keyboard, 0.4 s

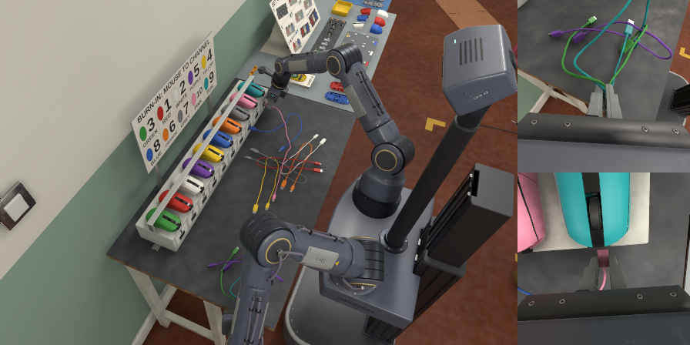R 75 1142 1257, -22 97 9, 38 0 92, 15. L -19 1138 388, 1 68 73, 100 0 -2, 3. Base. Camera 1187, 2 79 61, 100 -2 0

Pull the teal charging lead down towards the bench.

R> a9 w4 x15 L> x3 B 0 0 -0.1
